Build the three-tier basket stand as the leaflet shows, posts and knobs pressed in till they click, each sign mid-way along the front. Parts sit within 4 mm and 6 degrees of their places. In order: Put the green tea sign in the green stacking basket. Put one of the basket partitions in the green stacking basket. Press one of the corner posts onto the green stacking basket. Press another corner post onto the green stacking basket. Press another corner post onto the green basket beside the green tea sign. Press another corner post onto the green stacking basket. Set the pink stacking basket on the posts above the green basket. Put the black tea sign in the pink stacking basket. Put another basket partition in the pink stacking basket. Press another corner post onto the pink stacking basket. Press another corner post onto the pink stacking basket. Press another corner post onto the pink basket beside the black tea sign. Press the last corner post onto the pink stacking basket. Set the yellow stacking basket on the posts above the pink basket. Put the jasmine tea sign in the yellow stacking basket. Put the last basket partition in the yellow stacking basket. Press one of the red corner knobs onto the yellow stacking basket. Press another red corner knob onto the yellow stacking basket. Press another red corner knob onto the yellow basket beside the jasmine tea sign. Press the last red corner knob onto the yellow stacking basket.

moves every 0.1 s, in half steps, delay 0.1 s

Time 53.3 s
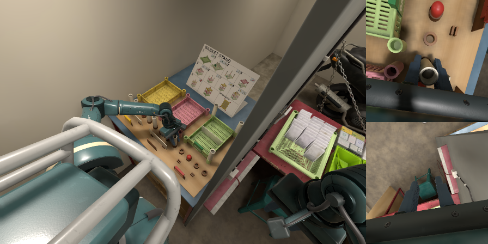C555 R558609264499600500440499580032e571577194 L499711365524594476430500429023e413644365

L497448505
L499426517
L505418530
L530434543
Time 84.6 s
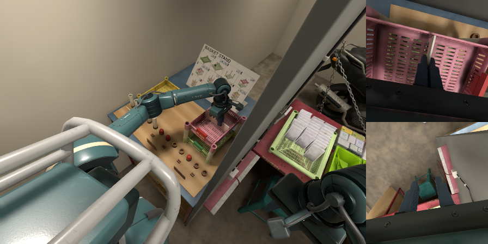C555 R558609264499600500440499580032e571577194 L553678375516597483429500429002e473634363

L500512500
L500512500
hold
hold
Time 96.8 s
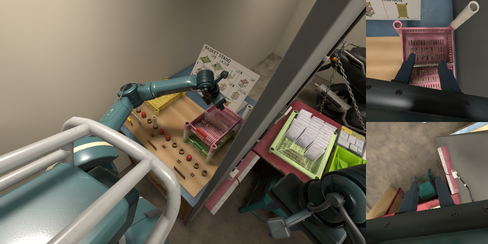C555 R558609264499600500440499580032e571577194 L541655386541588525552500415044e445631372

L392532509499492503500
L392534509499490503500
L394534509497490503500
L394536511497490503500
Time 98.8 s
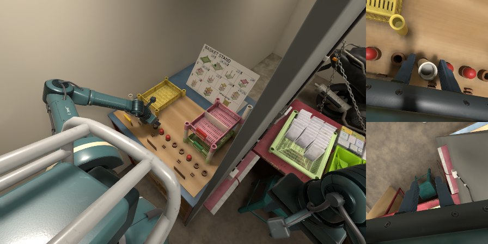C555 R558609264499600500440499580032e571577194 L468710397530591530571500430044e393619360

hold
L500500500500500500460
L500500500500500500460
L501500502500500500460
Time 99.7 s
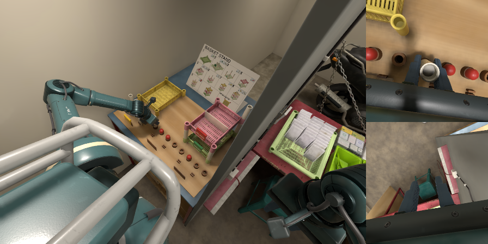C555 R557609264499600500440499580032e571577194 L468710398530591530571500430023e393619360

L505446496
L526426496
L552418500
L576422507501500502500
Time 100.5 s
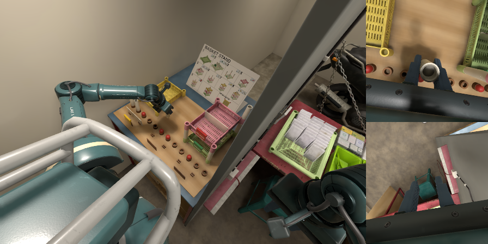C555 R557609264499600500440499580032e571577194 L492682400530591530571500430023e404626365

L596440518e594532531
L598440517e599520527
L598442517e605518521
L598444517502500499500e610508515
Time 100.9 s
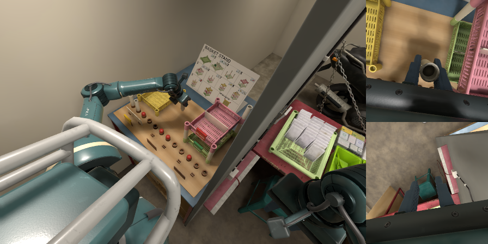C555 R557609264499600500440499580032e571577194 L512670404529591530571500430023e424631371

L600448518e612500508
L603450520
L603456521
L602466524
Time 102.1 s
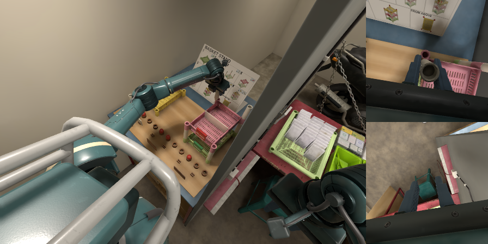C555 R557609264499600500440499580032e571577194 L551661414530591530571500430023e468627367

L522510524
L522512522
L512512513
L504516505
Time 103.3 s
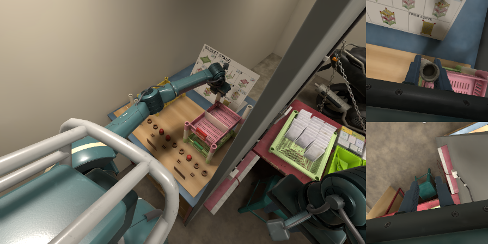C555 R557609264499600500440499580032e571577194 L555668418530590531571501430023e475627363

L499510503
L498508501
L500508500
hold
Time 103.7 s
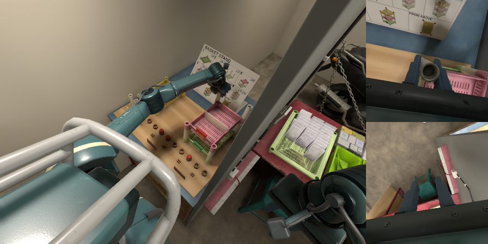C555 R557609264499600500440499580032e571577194 L555668418529590531571501430023e475627363

hold
L501502502500500500500
hold
hold
hold
L500500500
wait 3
L500500500500500500521
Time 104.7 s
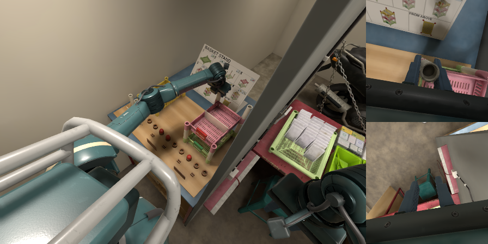C555 R558609264499600500440499580032e571577194 L555668418529590531571501430023e475627363

hold
hold
hold
hold
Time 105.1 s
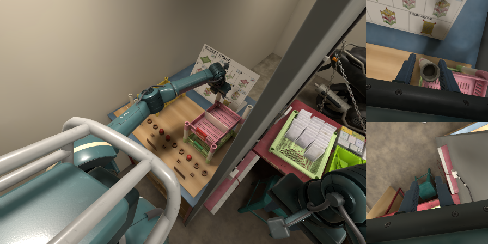C555 R557609264499600500440499580032e571577194 L555668418529590531571501430044e475627363

L500486500497500499500
L498462501
L491434499
L481418493500498500500
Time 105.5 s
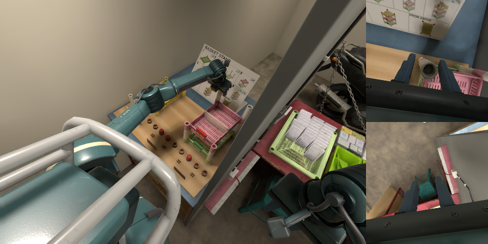C555 R558609264499600500440499580032e571577194 L555661418530591530571500430044e474624364

L453428492498490501500
L418460493498482501500
L392490499498476501500
L385508501496472501500
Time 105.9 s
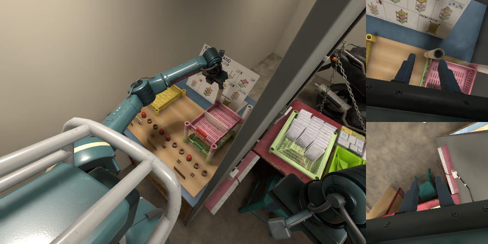C555 R558609264499600500440499580032e571577194 L540651416527591533578500438044e460623370

L387518502494470502500
L388522504496470501500
L389526506497472503500
L389530508496472501500
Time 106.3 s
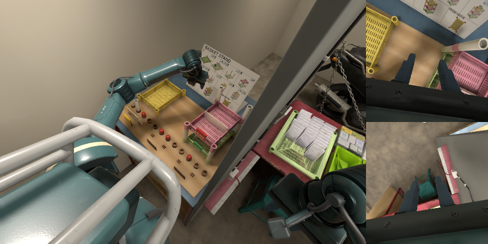C555 R558609264499600500440499580032e571577194 L517654417519591536590499455044e439626373

L389532508496472501500
L389532508496470501500
L393532507496470501500
L393534507496472501500
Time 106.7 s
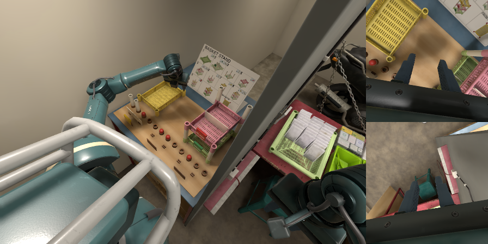C555 R557609264499600500440499580032e571577194 L494661418511592537597498475044e420627371

L394536509496472501500
L394538511496472501500
L396542510496472501500
L396544510496472501500
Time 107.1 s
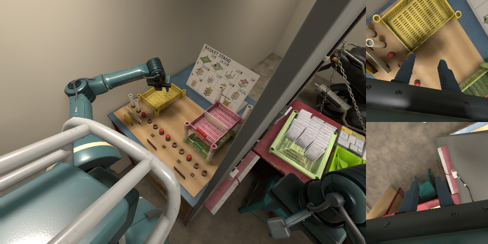C555 R557609264499600500440499580032e571577194 L472668420503593537600498495044e404623366

L399546511496474501500
L401548513496474501500
L406554515496476501500
L409562519496476501500
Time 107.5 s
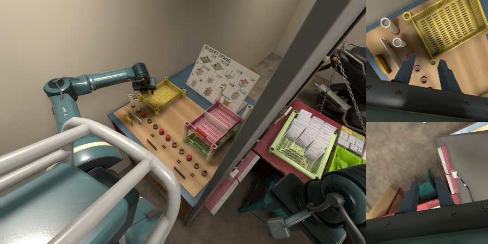C555 R557609264499600500440499580032e571577194 L452678422496594535599499514044e393617360

L419572522498480501500
L433580526498482501500
L455590523498488501500
L480596515
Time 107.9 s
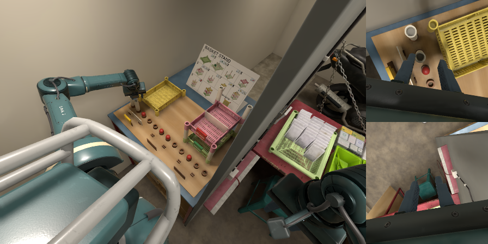C555 R557609264499600500440499580032e571577194 L437694427491594533596500526044e392617359

L494588506
L501572502
L500546500
hold
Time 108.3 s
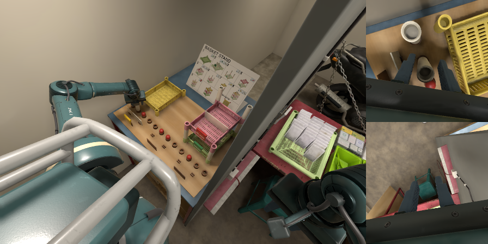C555 R558609264499600500440499580032e571577194 L436710428491594533597500526044e396622362

hold
hold
L500500500500500500460
L498500501500500500460
L496500499500500500460
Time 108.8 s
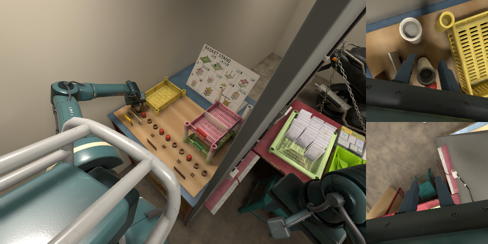C555 R558609264499600500440499580032e571577194 L436710428491594533596500526040e396622362

L496500499500500500465
hold
hold
L502496499
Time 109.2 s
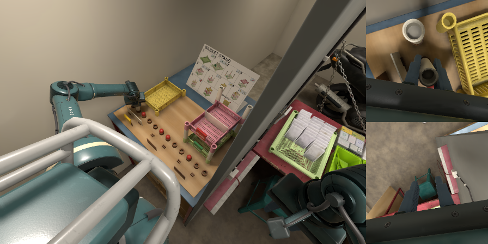C555 R557609264499600500440499580032e571577194 L435710427491594533596500526023e396622361

L503472497
L508446491
L526430471500506500500
L543428451500512500500
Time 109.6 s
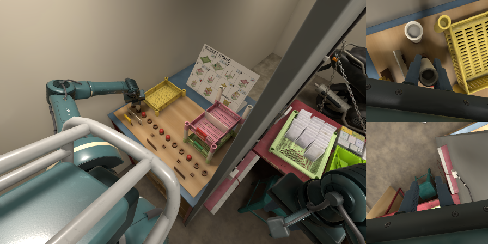C555 R557609264499600500440499580032e571577194 L438701425492594533597500525023e393618360

L560440437500518500500
L572454431500522500500
L580462428500524500500
L580464428500526500500
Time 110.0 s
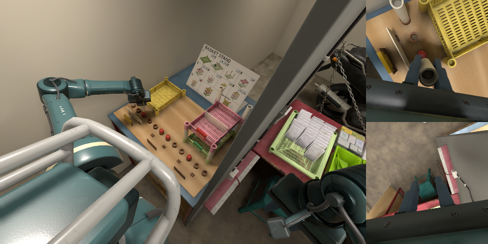C555 R557609264499600500440499580032e571577194 L452690411497594534599500510023e392616359

L581464430500526500500
L580466428498524501500
L580466428500524500500
L581466430500524500500
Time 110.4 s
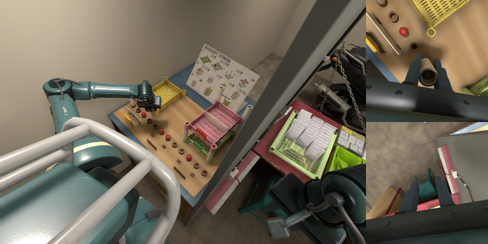C555 R557609264499600500440499580032e571577194 L469683397502594534600500493023e396620362

L581464430500524500500
L578464429500526500500e557528526
L578464429500526500500e563526526
L581464430500524500500e574528527
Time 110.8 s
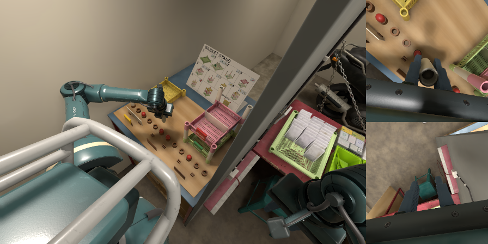C555 R557609264499600500440499580032e571577194 L487676382509594534597500475023e407626367

L581466430500524500500
L580466428500524500500
L580466428500524500500
L580466428500524500500
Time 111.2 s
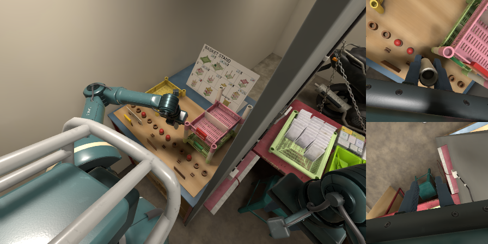C555 R557609264499600500440499580032e571577194 L504668368514594531591500459023e426632371

L580466428500526500500
L580466428500526500500e599488502
L580464428500524500500e598464498
L580466428499524498500e592456493
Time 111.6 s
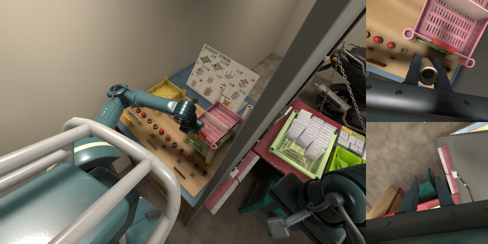C555 R557609264499600500440499580032e571577194 L521661353519594529582501443023e447630372

L581474430497524499500e588458486
L577488440498522501500e582466480
L561510462500516500500e554484485
L539530483499510498500
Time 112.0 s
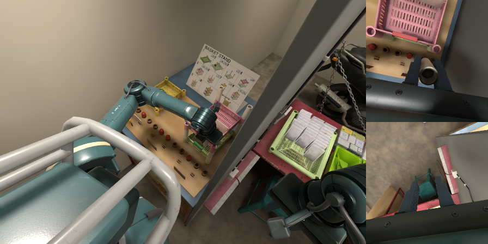C555 R558609264499600500440499580032e571577194 L536659341523594525573501431023e464623369

L518526496
L506510500
hold
hold
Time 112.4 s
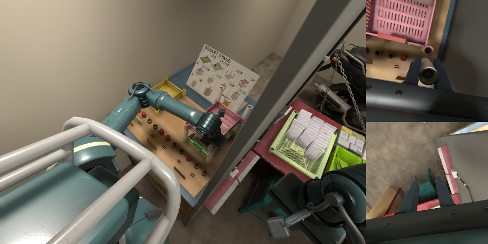C555 R557609264499600500440499580032e571577194 L539662341524594524571500430023e464625368

L517498513
L534496527
L533500525
L519506515
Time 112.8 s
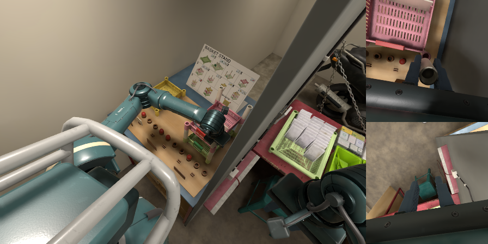C555 R558609264499600500440499580032e571577194 L543662344524594524571500430023e466624368

L508516506
L503522501
L500528500
L500530500
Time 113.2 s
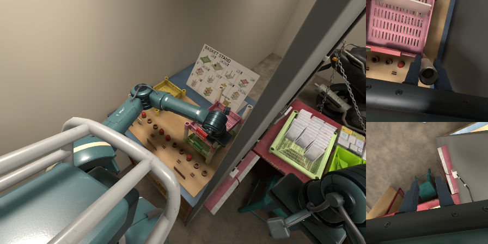C555 R557609264499600500440499580032e571577194 L544666345524594524571500430023e466626367

L500528500
L500526500
L500528500
L501524502
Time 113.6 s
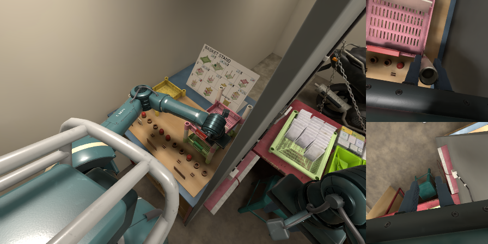C555 R557609264499600500440499580032e571577194 L544668345524594525571500430023e466627367

L501514502
L501504502
L500502500
hold
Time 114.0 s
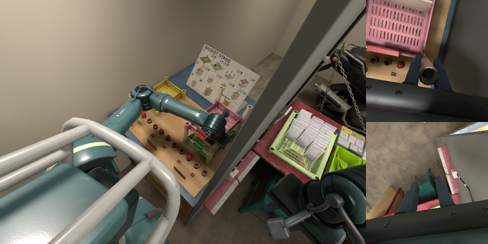C555 R558609264499600500440499580032e571577194 L544668345524594525571501430023e467627367

hold
hold
L500502500500500500521
hold
hold
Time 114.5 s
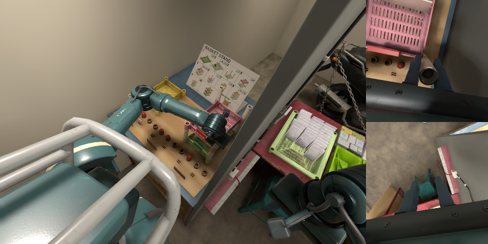C555 R557609264499600500440499580032e571577194 L544668345523594525571501430031e467627367

L500500500497500499500
L500494500
L500472500
L498444501
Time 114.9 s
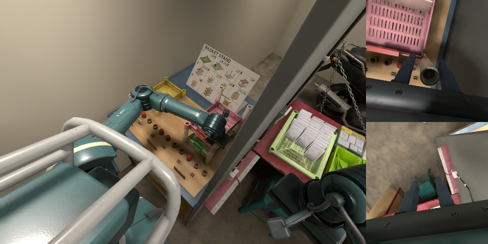C555 R557609264499600500440499580032e571577194 L544667345524594524571500430044e467626367

L487422504
L471416509502498499500
L442442529502496499500
L419476549502494499500
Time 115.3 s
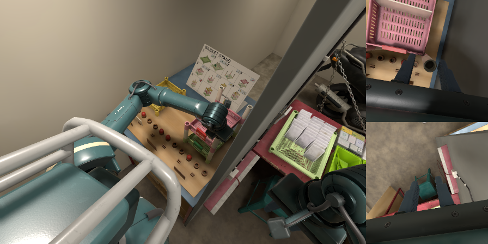C555 R558609264499600500440499580032e571577194 L541652346524594525572500430044e462620369

L406502562502492499500
L408512565502492499500
L412518566500492500500
L412522566501492502500
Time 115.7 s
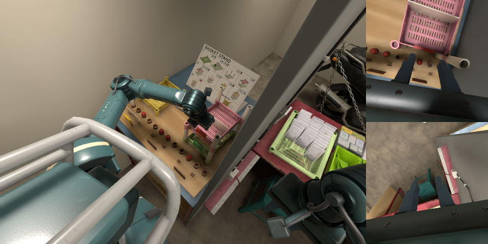C555 R557609264499600500440499580032e571577194 L521652359524593527575500434044e440621373

L412524566502492499500
L413526568502492499500
L414528567502492499500
L416528567502494499500
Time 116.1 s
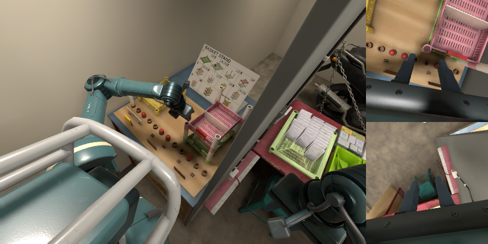C555 R557609264499600500440499580032e571577194 L503657372523593529579500439044e416622371

L416530567502494499500
L416530567502492499500
L417532569502492499500
L417530569502492499500
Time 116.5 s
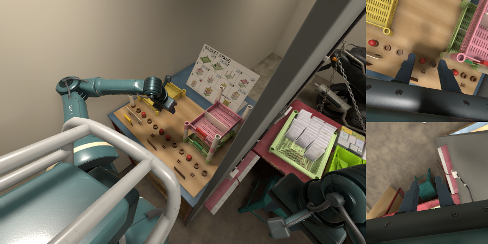C555 R557609264499600500440499580032e571577194 L485663386522592532582500443044e397618362

L417532569500492500500
L417532569500492500500e448482462
L419534570502492499500e455488464
L419534570503492497500
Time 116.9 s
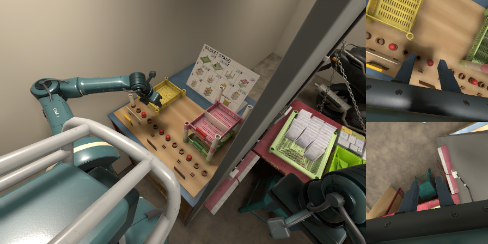C555 R558609264499600500440499580032e571577194 L467670400520592533585500447044e386614354

L419536568502492499500
L419536568502492499500
L420538572502494499500
L422540571502494499500
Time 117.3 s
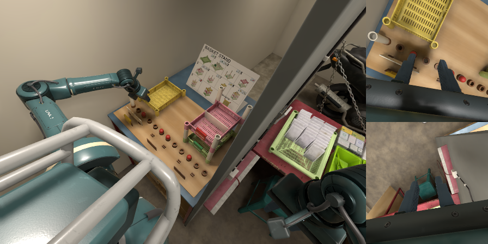C555 R558609264499600500440499580032e571577194 L450677414519591536588500452044e381612349

L424544571502492499500
L428548571501492497500
L435556571501492497500
L444564568502494499500
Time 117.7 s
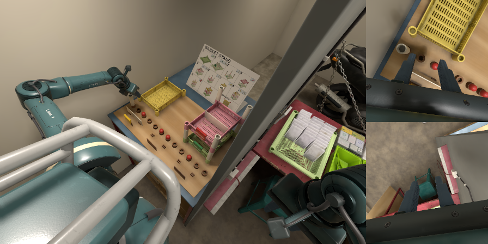C555 R557609264499600500440499580032e571577194 L434686429519591537590500456044e383613351

L467578548
L488590527502498499500
L499584509
L501566502
